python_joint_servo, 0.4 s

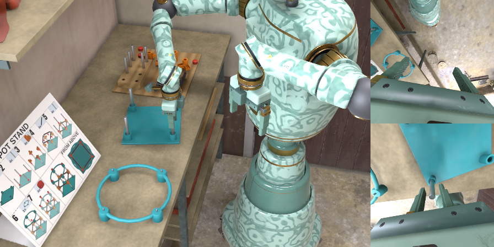R joints 89 33 -111 108 -125 81 86, 402 -134 95, 0 0 -100, -53 -85 0, 34. L joints 147 60 -119 131 154 -107 111, 313 253 379, 0 0 -100, -23 97 0, 110. Torso joints 416. Base. Camera 807 1109 1228, -26 -71 -66, -93 37 -4
right.servo_j([1.556, 0.575, -1.944, 1.885, -2.184, 1.421, 1.509])
right.gripper.move(0.034)
left.servo_j([2.570, 1.051, -2.085, 2.287, 2.695, -1.873, 1.940])
left.gripper.move(0.110)
torso.move(0.416)
base.move(0.000, 0.000, 0.000)

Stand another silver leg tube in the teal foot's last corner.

right.servo_j([1.605, 0.593, -1.925, 1.924, -2.155, 1.463, 1.495])
left.servo_j([2.569, 1.051, -2.085, 2.287, 2.695, -1.872, 1.939])
